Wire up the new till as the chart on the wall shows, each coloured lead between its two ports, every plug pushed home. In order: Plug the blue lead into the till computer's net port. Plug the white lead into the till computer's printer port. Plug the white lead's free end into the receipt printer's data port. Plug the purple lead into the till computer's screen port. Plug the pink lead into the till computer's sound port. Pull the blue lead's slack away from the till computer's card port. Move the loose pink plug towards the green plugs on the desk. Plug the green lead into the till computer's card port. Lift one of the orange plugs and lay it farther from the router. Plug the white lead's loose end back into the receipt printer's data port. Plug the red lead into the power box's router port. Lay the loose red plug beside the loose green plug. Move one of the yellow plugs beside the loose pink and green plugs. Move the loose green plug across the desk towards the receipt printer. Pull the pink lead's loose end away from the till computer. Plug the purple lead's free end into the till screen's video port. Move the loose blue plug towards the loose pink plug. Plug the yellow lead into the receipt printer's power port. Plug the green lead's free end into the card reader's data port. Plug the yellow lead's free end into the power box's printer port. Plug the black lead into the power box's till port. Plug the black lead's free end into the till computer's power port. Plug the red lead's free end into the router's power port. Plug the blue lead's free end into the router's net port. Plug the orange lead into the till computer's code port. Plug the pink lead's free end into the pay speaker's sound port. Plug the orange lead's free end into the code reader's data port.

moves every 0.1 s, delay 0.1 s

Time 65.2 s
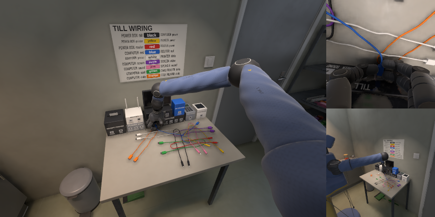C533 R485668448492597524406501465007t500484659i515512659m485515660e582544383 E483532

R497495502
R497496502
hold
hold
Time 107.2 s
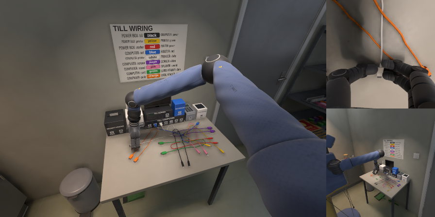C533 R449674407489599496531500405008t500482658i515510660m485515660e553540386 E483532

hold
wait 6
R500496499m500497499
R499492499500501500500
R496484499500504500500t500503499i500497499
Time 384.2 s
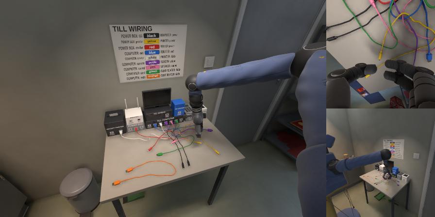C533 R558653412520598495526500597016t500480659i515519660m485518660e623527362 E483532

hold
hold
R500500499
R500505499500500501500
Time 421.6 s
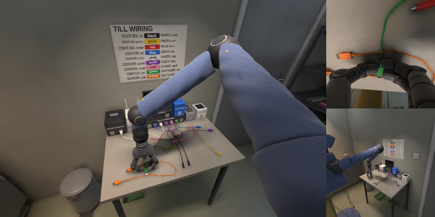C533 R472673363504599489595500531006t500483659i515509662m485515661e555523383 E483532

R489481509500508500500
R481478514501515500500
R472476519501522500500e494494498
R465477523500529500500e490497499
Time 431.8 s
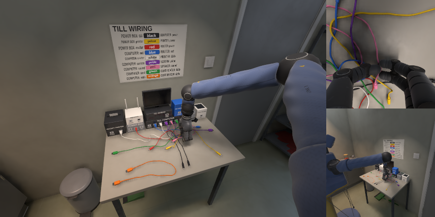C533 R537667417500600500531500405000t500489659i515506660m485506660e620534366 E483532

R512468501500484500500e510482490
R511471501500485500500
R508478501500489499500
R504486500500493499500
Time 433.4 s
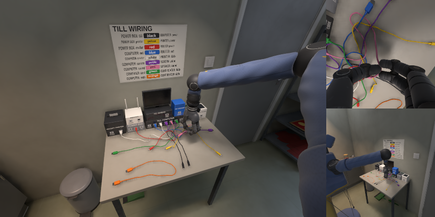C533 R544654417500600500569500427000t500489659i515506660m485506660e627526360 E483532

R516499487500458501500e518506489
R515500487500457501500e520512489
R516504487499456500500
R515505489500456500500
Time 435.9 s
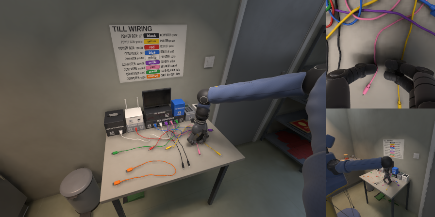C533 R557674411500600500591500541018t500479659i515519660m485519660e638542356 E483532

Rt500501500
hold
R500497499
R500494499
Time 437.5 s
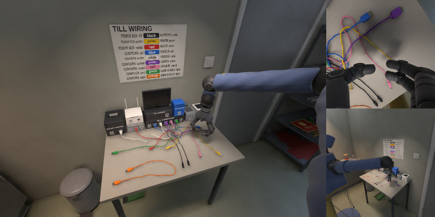C533 R564656419497600497574500432024t500476659i515522660m485522660e643540351 E483532

R508495506499544501500
R507497507499544501500e507508495
R507498507500544501500e509507493
R506497507500544501500e509507493
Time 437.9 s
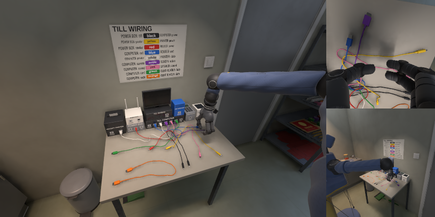C533 R567655422493600499518500402024t500476659i515523660m485522660e646543348 E483532

R507498506500545501500e509509493
R507498506501544501500e507508494
R508499506501544501500e507508494
R507498507501545502500e507507494
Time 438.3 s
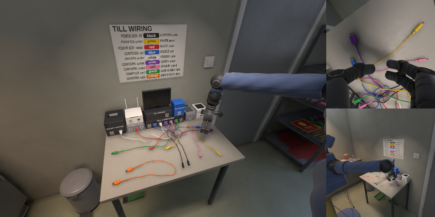C533 R571655425492600504454500411024t500476659i515523660m485522660e650545345 E483532

R506498507501544502500
R506498506502544501500
R506498506502544500500
R507498506502545500500e498503502
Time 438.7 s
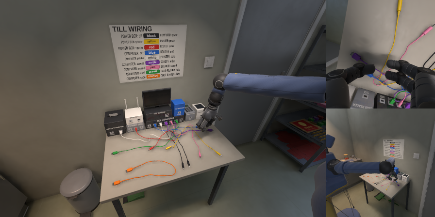C533 R573655429495599511410500457024t500476659i515523660m485522660e651548344 E483532

R506498507502545500500e495501505
R506498507502544500500e493501507
R506498507502544499500e489493510
R506498507502544499500e485490513
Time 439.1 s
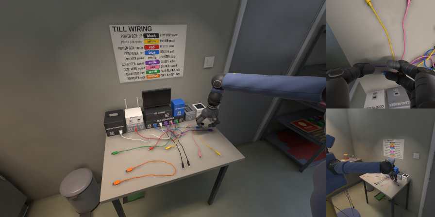C533 R577655432503599514402500520024t500476659i515523660m485522660e649547346 E483532

R505497507502545499500e483485514
R507498507501545498500e480486516
R506497508501545498500e479490517
R507498508501545498500e476488518
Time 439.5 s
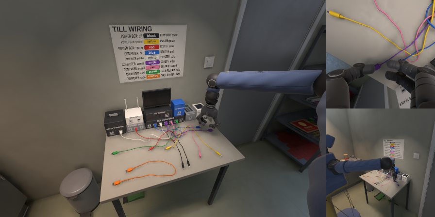C533 R580655436512599511435500576024t500476659i515523660m485522660e642541352 E483532

R508497509501545498500e473481518
R509495511501544497500e472484518
R510494512501541497500e473487517
R511494512500536498500e476491515
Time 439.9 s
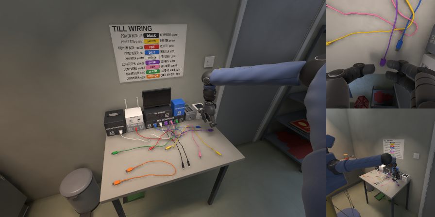C533 R584654440519598501493500600024t500476659i515523660m485522660e631533359 E483532

R510494511500528498500e481496512
R506495507500518499500e488501508
R503497502500509499500
R501497500
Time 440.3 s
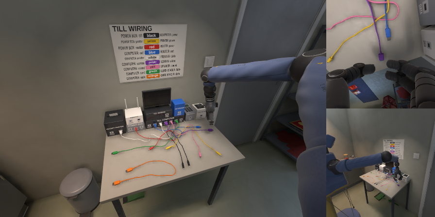C533 R588653443519598495523500597024t500476659i515523660m485522660e626532362 E483532

hold
R499498499
hold
hold
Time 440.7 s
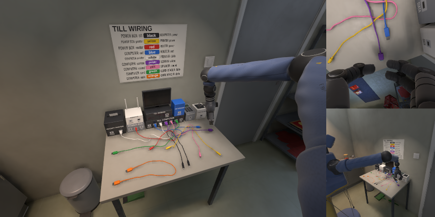C533 R588652444520598495523500597024t500476659i515523660m485522660e626532362 E483532

R500505498501498501500
R500513498501495502500
R501525497501490504500
R500532498501487505500
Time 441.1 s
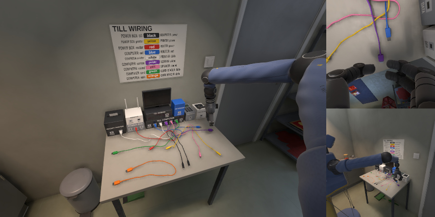C533 R588658444517598497516500599024t500476659i515523660m485522660e628535361 E483532

R501534497501488505500e508517498
R499529498501491504500
R499522498
R499515499501498501500
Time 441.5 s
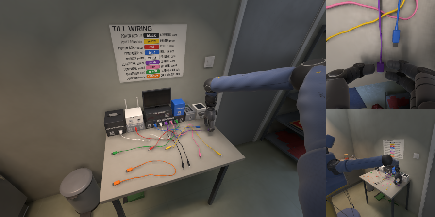C533 R588672443513599500503500600024t500476659i515523660m485522660e631541360 E483532

R499509499
R499505498
hold
hold
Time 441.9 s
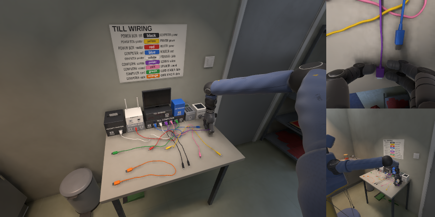C533 R588675443513599500502499600024t500476659i515523660m485522660e631542361 E483532

R500498499
Rt500506500i500495500m500495500
hold
Ri500495500m500495500
Rt500499500i500495500m500500499
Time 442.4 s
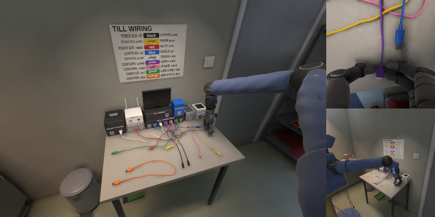C533 R588675443512599500502499600016t500480659i515519660m485519661e631542361 E483532

Ri500495500m500500499
Rt500498499i500495500
Ri500495500
Ri500495500
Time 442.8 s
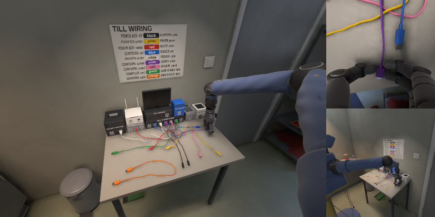C533 R588675443512599500502499600016t500478659i515513660m485519660e631542361 E483532

R499498499i500495500
Ri500495500
Ri500494500
Rt500502500i500499499
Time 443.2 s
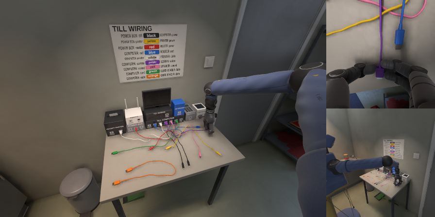C533 R588675443512599500502499600014t500478659i515509661m485519660e631542361 E483532

Rt500504499i500498498m500498499
Rt500506498i500497497m500496499
Rt500507497i500495497m500495498
hold
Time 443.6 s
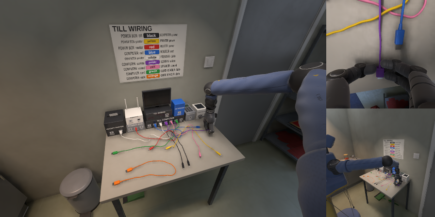C533 R588675443512599500502499600012t500479659i515508660m485519660e631542361 E483532

hold
hold
R500496499t500509496i500492496m500493497
R499492499t500513493i500489493m500489495
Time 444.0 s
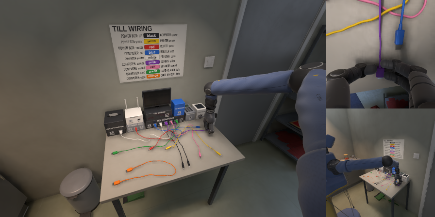C533 R588675443512599500502499600011t500480658i515508660m485519660e631542361 E483532

R496485498500498500500t500514493i500488493m500488495
R491478498500496499500t500515492i500487492
R482471498500491498500e489485505
R473467497499486497500i500486492m500488494e484480507
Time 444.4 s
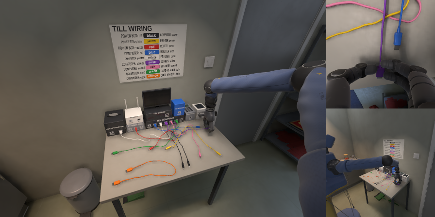C533 R586668443513599501498499600009t500481659i515509661m485518660e630538360 E483532

R465464495500479497500e483479507
R462465493500473498500e487480504
R460466491500466499500e489479502
R459468489500463499500e490480501
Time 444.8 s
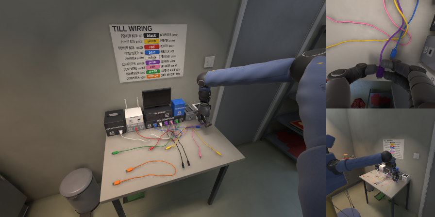C533 R571654442515599506464500593009t500481659i515508661m485517660e625528361 E483532

R458471488500460500500e493482499
R456474489499459500500e492484500
R453479490499457500500e489488503
R451485491500457501500e487490504
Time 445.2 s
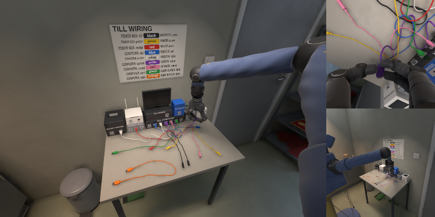C533 R553643438510599514418500557009t500481659i515508661m485517660e621520362 E483532

R451492492500459502500
R450497494500461503500e493511508
R450504498500467506500e496521510
R452512502499473509500e493522511
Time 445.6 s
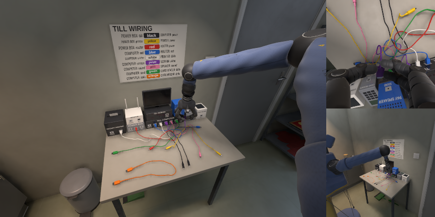C533 R532641436499599517400499501009t500481659i515508661m485517660e617521365 E483532

R457515509499479510500e490519511
R464515514499485509500
R474511517499492507500
R484507518499496504500
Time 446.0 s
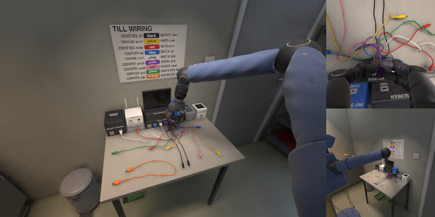C533 R514647440483598512404487474009t500481659i515508661m485517660e611527369 E483532

R492503514
R496501508
hold
R499498500
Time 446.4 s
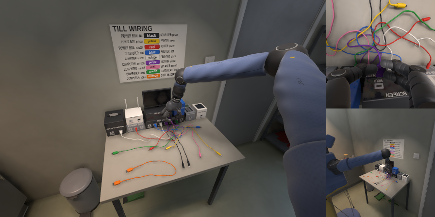C533 R511649446481598511405485472009t500481659i515508661m485517660e608529371 E483532

hold
hold
hold
hold
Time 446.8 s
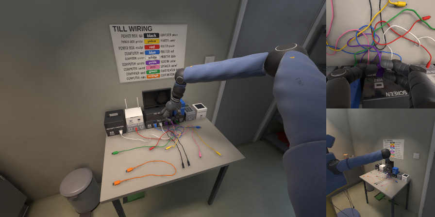C533 R511649446481597512405485472009t500481659i515508661m485517660e608529371 E483532

hold
hold
hold
hold
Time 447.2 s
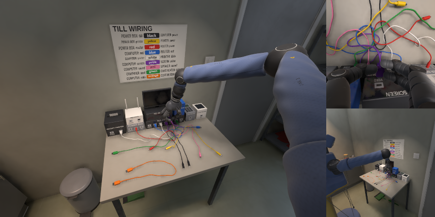C533 R511649446481597512405485472009t500481659i515508661m485517660e608529371 E483532

hold
hold
hold
hold
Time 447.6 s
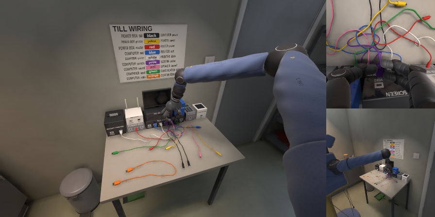C533 R511649446481597512405485472009t500481659i515508661m485517660e608529371 E483532

R499499501
R498499504501501499500
R497499507502502498500
R495498509502502498500
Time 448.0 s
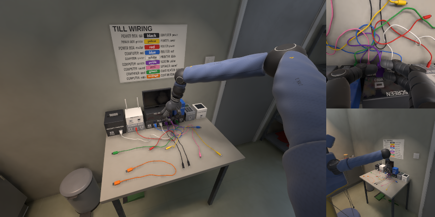C533 R511649447482598513405486473009t500481659i515508661m485517660e606529372 E483532

R495498510502501498500e485499506
R496498509501501498500e486498505
R497498507
R498498505
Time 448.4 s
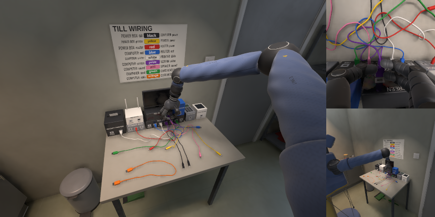C533 R509649452485598514404489474009t500481659i515508661m485517660e602527374 E483532

R499499503501500500500
R499499503
R499499503
hold
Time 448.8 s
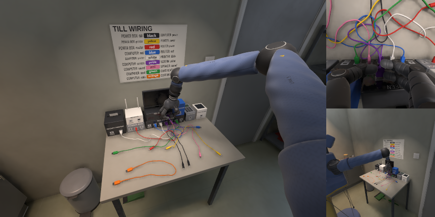C533 R509649453485598515404489474009t500481659i515508661m485517660e601528375 E483532

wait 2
R499499501
R500498501499500502500
R500499502499500503500
R500499502499501504500
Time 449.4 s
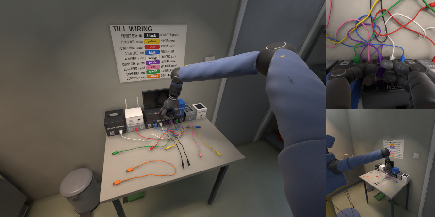C533 R509649453483597514404487474009t500481659i515508661m485517660e603529374 E483532

R500498502499501504500
R500499502499500503500
R499499503
R498499505
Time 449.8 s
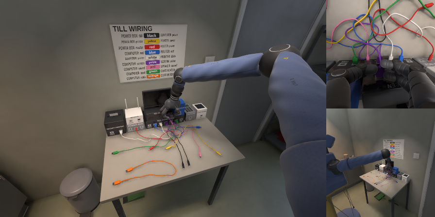C533 R509649453478597513405482474009t500481659i515508662m485518660e605530373 E483532

R498499505
hold
R499499503
hold
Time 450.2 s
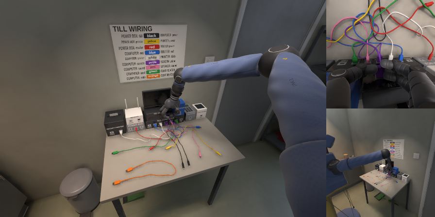C533 R509649455478597513405482474009t500481659i515508662m485518660e604530374 E483532

hold
R500499500
R500499498t500510494i500493494m500492496
Rt500501498i500505497m500500498
Rt500495499i500513498m500505500
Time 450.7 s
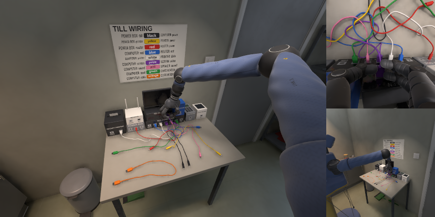C533 R509649454478597513405482474010t500481658i515510661m485518660e605530373 E483532

R500497497t500493500i500515499m500506500
R500493495t500493502m500506501
R501488491t500497501i500505501m500503501
R504485487500501500500t500501500m500500501
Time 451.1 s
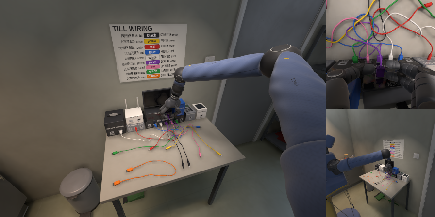C533 R509647452478597513405482474027t500474659i515523660m485524660e606529372 E483532

R510484483500505500500i500499500e514493492
R517486483500510499500t500503500i500497500m500497500
R527492487500520498500t500504499i500498499m500498499
R535498494500529497500t500502500i500497500m500497500
